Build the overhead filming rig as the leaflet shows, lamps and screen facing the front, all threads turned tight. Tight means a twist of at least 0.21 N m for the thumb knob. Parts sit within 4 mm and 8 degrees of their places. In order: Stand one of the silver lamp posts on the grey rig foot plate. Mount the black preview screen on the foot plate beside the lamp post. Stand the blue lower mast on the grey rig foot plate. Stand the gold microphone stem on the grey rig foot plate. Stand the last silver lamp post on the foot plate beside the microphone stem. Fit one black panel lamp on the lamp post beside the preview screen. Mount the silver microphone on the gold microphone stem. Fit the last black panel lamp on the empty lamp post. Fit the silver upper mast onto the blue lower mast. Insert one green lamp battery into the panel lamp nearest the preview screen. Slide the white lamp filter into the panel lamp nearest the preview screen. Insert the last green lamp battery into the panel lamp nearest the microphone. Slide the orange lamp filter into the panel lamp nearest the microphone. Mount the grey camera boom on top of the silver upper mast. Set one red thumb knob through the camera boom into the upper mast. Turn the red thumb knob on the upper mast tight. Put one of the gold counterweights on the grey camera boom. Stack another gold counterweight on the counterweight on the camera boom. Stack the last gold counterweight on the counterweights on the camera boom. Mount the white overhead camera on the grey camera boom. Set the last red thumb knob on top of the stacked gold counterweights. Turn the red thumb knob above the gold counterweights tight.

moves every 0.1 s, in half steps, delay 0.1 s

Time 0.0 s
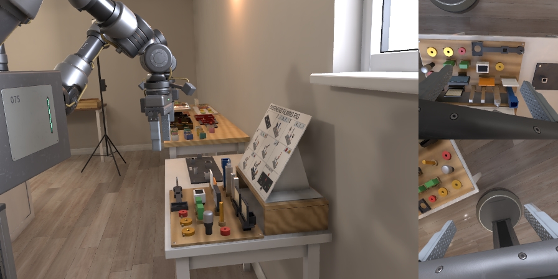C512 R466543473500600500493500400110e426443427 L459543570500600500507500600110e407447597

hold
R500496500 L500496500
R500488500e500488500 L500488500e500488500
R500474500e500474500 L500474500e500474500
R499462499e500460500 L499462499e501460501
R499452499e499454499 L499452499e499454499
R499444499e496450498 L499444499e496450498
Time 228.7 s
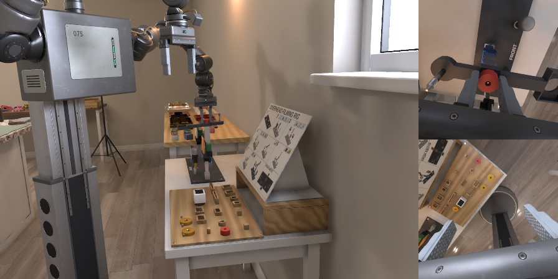C512 R477498512500600500447500415110e420398490 L491563695501600501400501491030e453444700

L499500499500482500510
L499500499500460500500
L499500499500426500500
L500500500500400500500e488514508
L500500500499384499500
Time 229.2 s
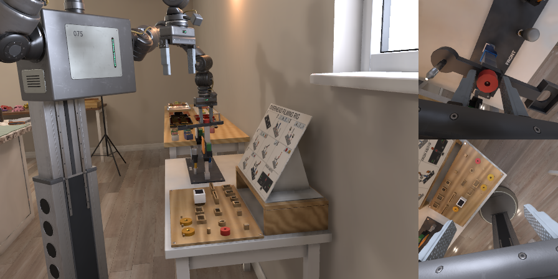C512 R477498512500600500447500415110e420398490 L491563695501600501413501450040e452445701

L500498500499380499500
L500498500499382499500
L500498500497382500500e487518507
L499500499499382499500
L499500499499382499500
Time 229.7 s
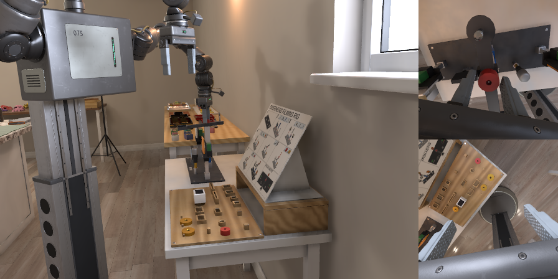C512 R477498512500600500447500415110e420398490 L491563695501600500495500400040e448448702

L499500499499382499500
L500500500499382499500e487518507
L500500500500380500500
L500500500499380499500
L500500500499382499500
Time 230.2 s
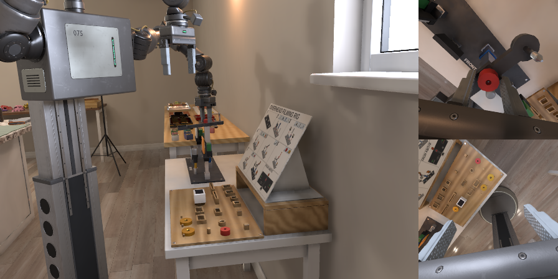C512 R477498512500600500447500415110e420398490 L491563695502600501581499442040e445451704

L499498501499382499500e486514505
L499498499497382500500
L499500499497382500500
L500500500499380499500e489520505
L500500500500380500500
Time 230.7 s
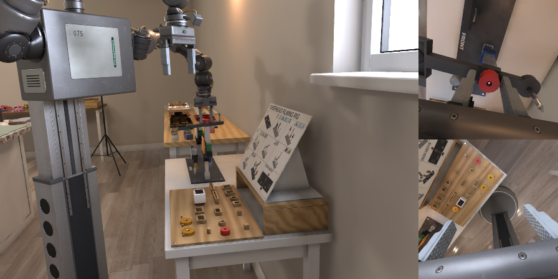C512 R477498512500600500447500415110e420398490 L491563695502600501593498536040e443455705

L500500500499380499500
L499500499499382499500
L499498499499382499500e491518503
L499498499497382500500
L500498500499382499500
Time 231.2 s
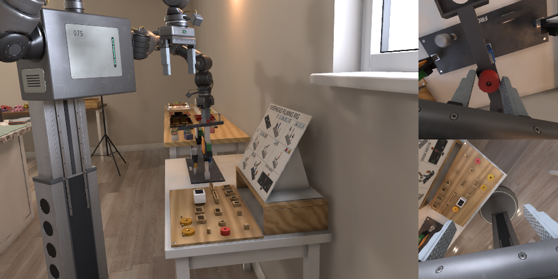C512 R477498512500600500447500415110e420399490 L490563695501600501520498598040e440459706

L499500501499382499500e496520501
L500500500499382499500
L500500500499386499500
L499500499500426500500
L499500499500468500500
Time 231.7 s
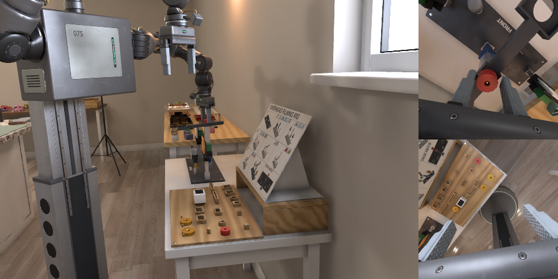C512 R477498512500600500447500415110e420398490 L490563695501600502436499577040e439462706

hold
hold
L500498500500518500488
L500500500500540500500e500498500
L500500500500574503500
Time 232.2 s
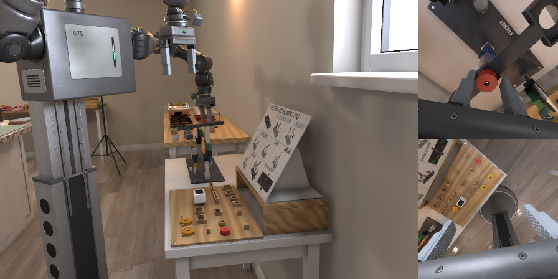C512 R477498512500600500447500415110e420398490 L490563695501600502442499582034e439462706

L500500500500600503500
L500500500501616501500e509486497
L500500500501618501500
L499500499503620503495
L499500501503618503500e509486497
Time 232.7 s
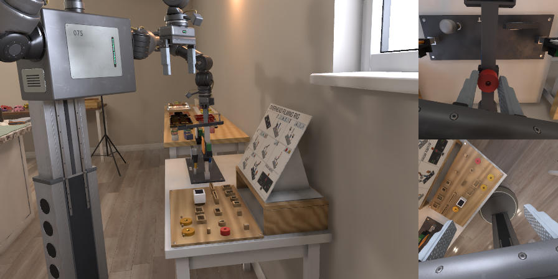C512 R477498512500600500447500415110e420398490 L491563695501600501530498595031e441458705

L500500500503618503500
L500500500501620501500
L500500500503620503500e510482496
L499500501501620501500
L500500500501620504500
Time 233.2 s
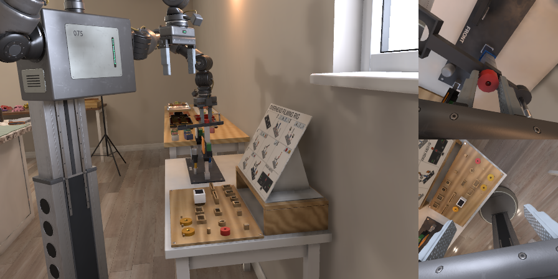C512 R477498512500600500447500415110e420399490 L491563695501600502596498527031e444455704

L500500500501620504500e509486497
L499500499503620503500
L497500500501618501500
L497500500503618503500
L499500501501620504500e510490496
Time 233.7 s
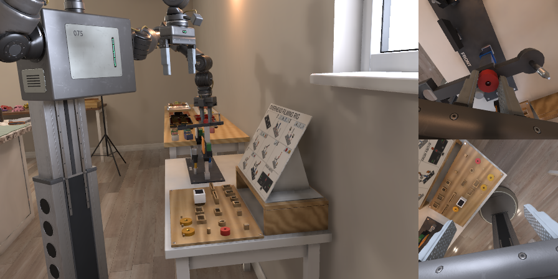C512 R477498512500600500447500415110e420398490 L491563695502600502575500434031e446451703

L500500500501620504500
L500500500503618503500
L500500500503620503500
L499500501503620503500e511488495
L499500501503618503500
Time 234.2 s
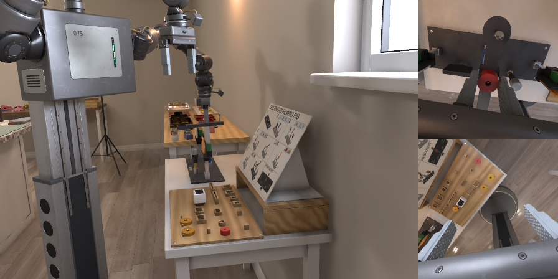C512 R477498512500600500447500415110e420398490 L491563695501600501485502401031e449448702

L499500501501618501500
L499500501501620501500e513488493
L500500500501620501500
L500500500501620501500
L500500500501612501500e511492495
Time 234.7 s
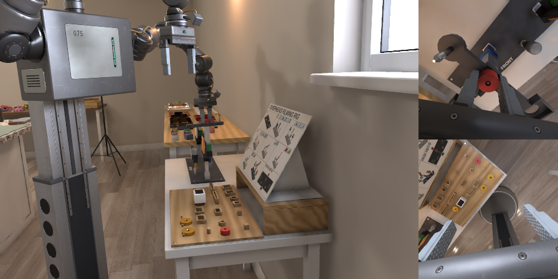C512 R477498512500600500447500415110e420398490 L491563695501600501409502460031e452445701

L500500500501574501500
hold
hold
hold
L499500501500482500510
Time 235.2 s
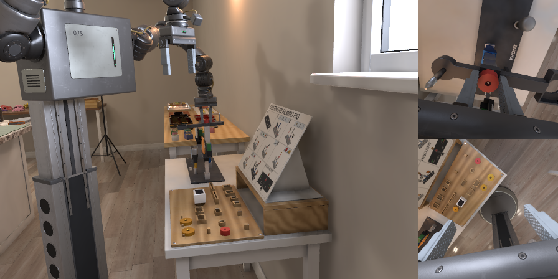C512 R477498512500600500447500415110e420398490 L491563695501600501400501491031e452444700

L499500501500460500509
L499500499500426500500
L499500499500400500500e491512505
L499500499500382500500
L500500500499378499500
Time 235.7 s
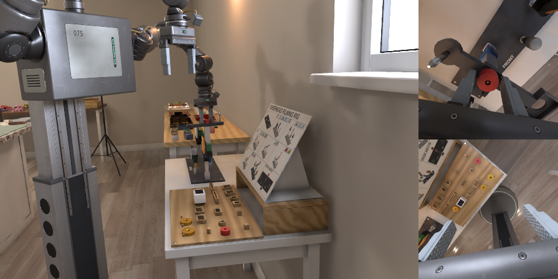C512 R477498512500600500447500415110e420398490 L491563695501600501425501434040e451446701

L500500500499378499500e487514507
L500500500499378499500
L499498499499376499500
L500498500499378499500e487514507
L499498499499378499500
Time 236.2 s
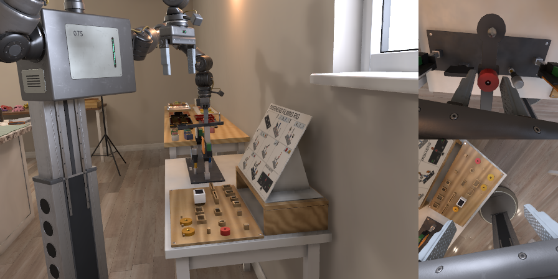C512 R477498512500600500447500415110e420398490 L491563695501600501519501402040e448449703

L500500500497378500500
L499500499497378500500e489516505
L500500500500378500500
L499500499500378500500e484520507
L500500500499378499500
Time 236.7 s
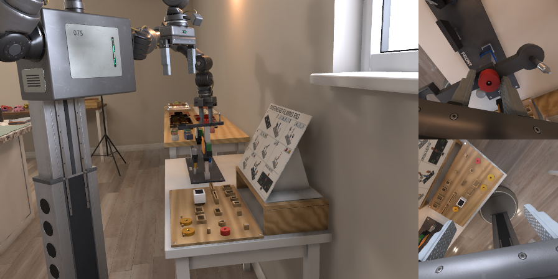C512 R477498512500600500447500415110e420398490 L491563695501600500594499465040e445453704

L500500500499378499500
L500498500499378499500
L499498499497378500500e486518505
L499500499497378500500
L500500500499378499500
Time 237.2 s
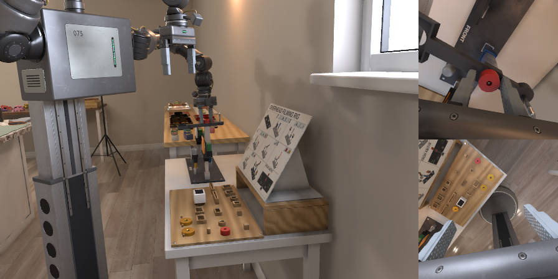C512 R477498512500600500447500415110e420398490 L490563695502600500579499561040e441457705

L500500500500378500500e490518504
L500498500499378499500
L500500500499378499500
L499500501499378499500
L499500499497378500500e491522503
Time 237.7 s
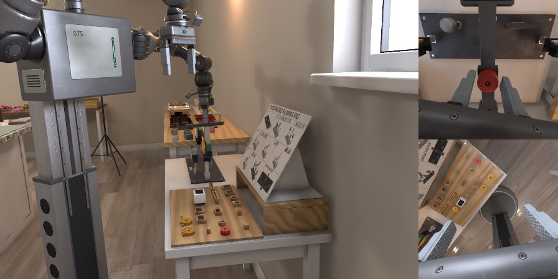C512 R477498512500600500447500415110e420398490 L490563695502600501489499599040e439460706

L499498499497376500500
L500500500499386499500
L500500500500424500500
L500500500500466500500
hold
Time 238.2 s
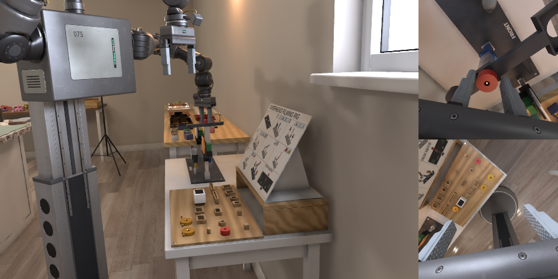C512 R477498512500600500447500415110e420399490 L490563695501600502424500565040e438464706

hold
hold
L499500499500518500488
L499500499500540500500
L499500499501574501500e503492500
L500498500501600501500
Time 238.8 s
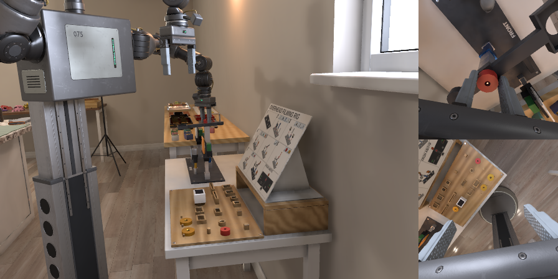C512 R477498512500600500447500415110e420398490 L490563695502600501436500577031e438463706

L500498500501616501500
L499498499501622501496e510484496
L499498499503622503500
L499498499503622503500
L500500500503622503500e511486497
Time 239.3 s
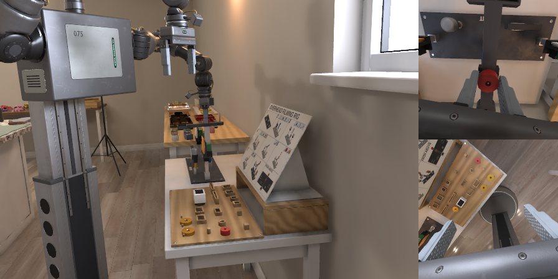C512 R477498512500600500447500415110e420399490 L490563695501600501527499596031e441459705

L499500501501620501500
L499500501503620500500
L497500500503620500500
L499500499504620502500e509488497
L500500500503620503500
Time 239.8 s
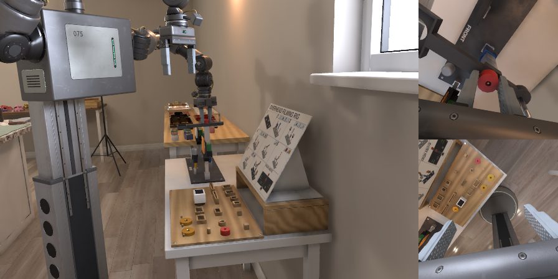C512 R477498512500600500447500415110e420398490 L490563695501600501596499529031e443455705

L500500500503622503500
L500500500503622503500
L499500499501622501500e511486495
L499500499501620501500
L497500500503622503500
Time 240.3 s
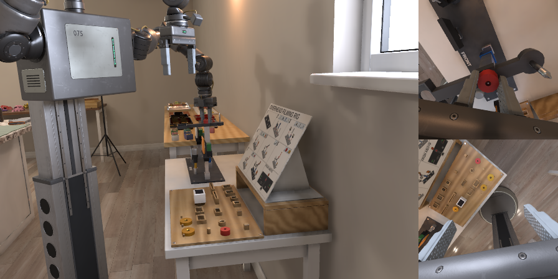C512 R477498512500600500447500415110e420398490 L491563695501600502575500434031e446451703

L497500500503622503500e510488496
L499500501503622503500
L500500500503620503500
L500500500503620503500e511490495
L500500500503614503500
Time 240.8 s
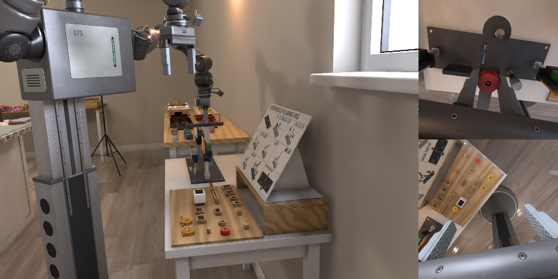C512 R477498512500600500447500415110e420398490 L490563695501600502484502401031e449448702

L499500501501576501500
hold
L500500500501506499500
hold
hold
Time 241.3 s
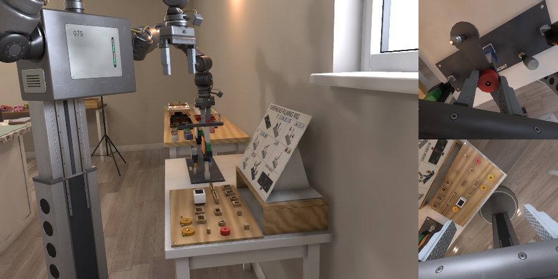C512 R477498512500600500447500415110e420398490 L490563695501600502444502417031e449447702

hold
L500500500500506500490
L500500500500514500500
L500500500501524501500
L500500500503530500500
L500500500503536500500
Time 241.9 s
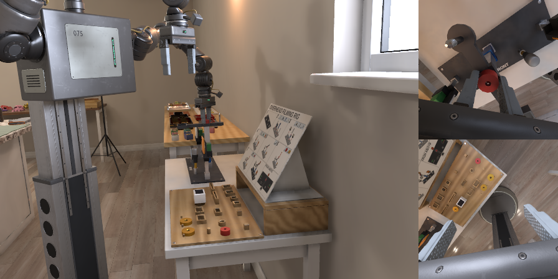C512 R477498512500600500447500415110e420398490 L491563695501600502433502426031e450447701

L499500501501538499500
L499500501500538500500
L500500500500536500500
L500500500503528500500
L500500500503520500500
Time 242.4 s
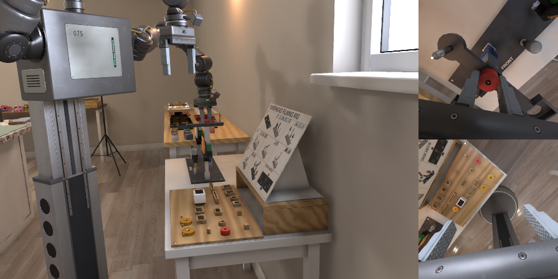C512 R477498512500600500447500415110e420398490 L490563695501600501415502448029e451445701

L499500499503514500500
L500500500500498500500
hold
hold
hold
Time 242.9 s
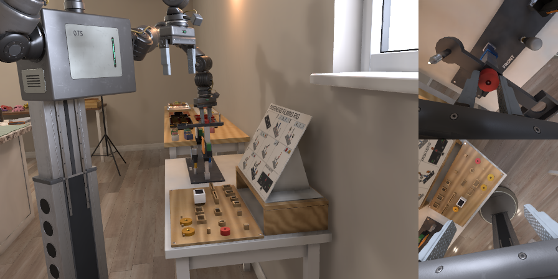C512 R477498512500600500447500415110e420398490 L490563695501600502414502449029e451445701

hold
L500500497500510500500
L499500499500518500500
L499500499500516500500
hold
hold
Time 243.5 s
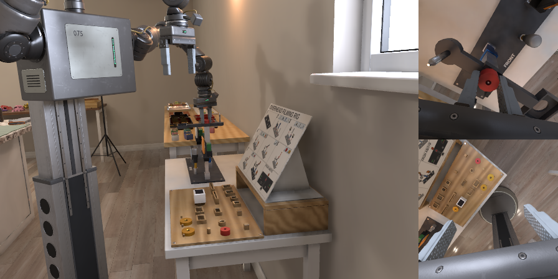C512 R477498512500600500447500415110e420398490 L490563695501600501410502456029e451445701

L500500500500504500533
hold
L500498500
hold
hold
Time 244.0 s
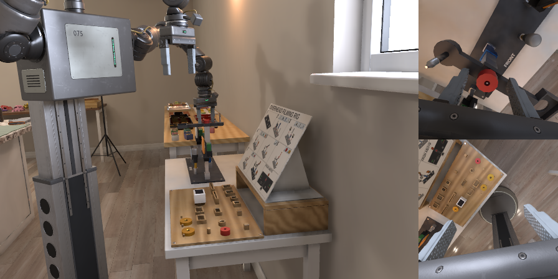C512 R477498512500600500447500415110e420398490 L491563695501600501410502457062e452445701

hold
hold
hold
L499496499
L499474499
L500452492
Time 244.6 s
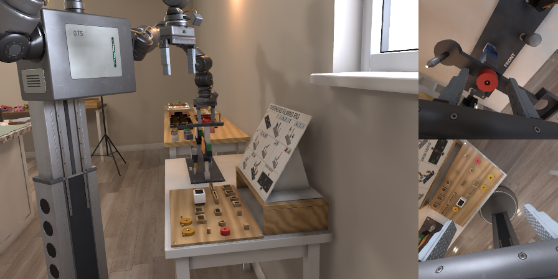C512 R477498512500600500447500415110e420398490 L490563695501600501410502457062e451444701

L501452460500496500500
L505470421500492500500
L507492391500488500500e528522498
L510506383500486500500
L509514384500482500500
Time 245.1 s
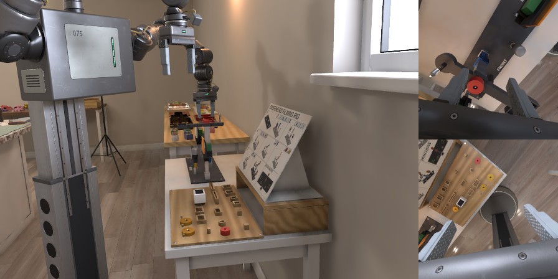C512 R477498512500600500447500415110e420398490 L491555679501600502412502452062e453444700

L507520386499480501500
L504526386499480501500
L503534387499480501500
L501540388500478500500
L501546391500478500500
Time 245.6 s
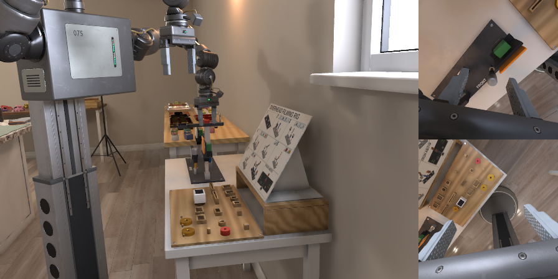C512 R477498512500600500447500415110e420398490 L493562652501600501421501439062e472460695

L500554392500478500500
L497560398500478500500
L493564402500476500500
L490566405500476500500
L485572409500478500500
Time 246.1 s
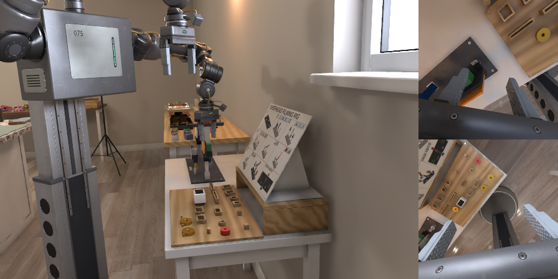C512 R477498512500600500447500415110e420398490 L493575627500600501434501425062e491486679

L482574412499478499500e543590420
L478578416497478500500e535580417
L478578419499480499500e532572417
L475582422500482500500e520574417
L476582423500482500500
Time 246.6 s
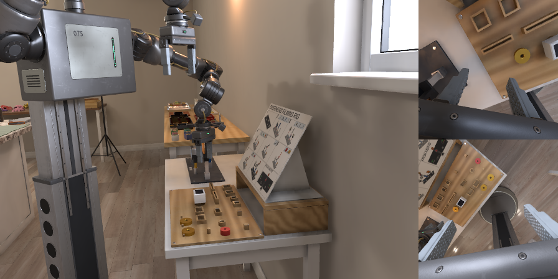C512 R477498512500600500447500415110e420398490 L488594606500600501449501414062e499506659

L475582427500482500500
L476574432500484500500
L480560447500490500500
L487542463499494499500
L493522481499498499500
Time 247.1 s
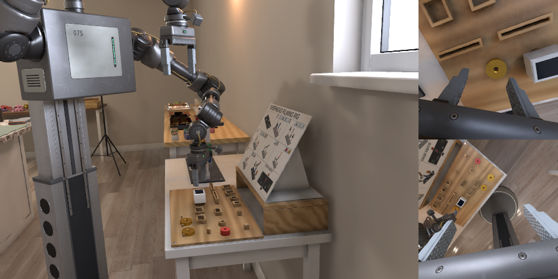C512 R477498512500600500447500415110e420398490 L483612590500600501460501408062e498521644

L496508493
hold
hold
hold
hold
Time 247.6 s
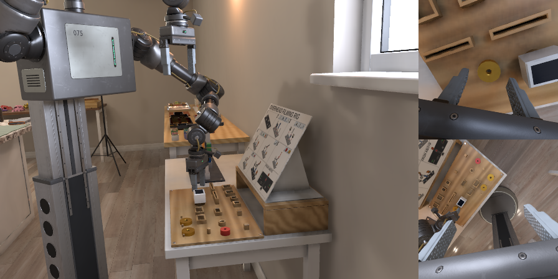C512 R477498512500600500447500415110e420398490 L482614589500600501460501408062e497522644

L501516499500498500500
L500534497499496501500
L500542497
L500534497
L500520500
hold
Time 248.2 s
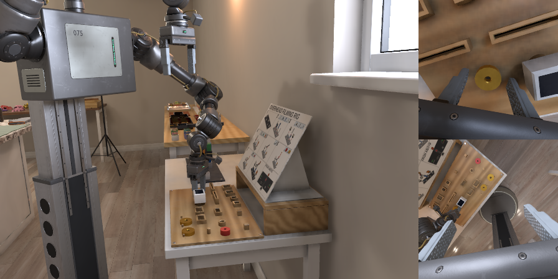C512 R477498512500600500447500415110e420398490 L482621588499600500462500408062e495526643

hold
hold
L500498500500500500460
L500500500500500500460
L500500500500500500460
L500500500500500500460
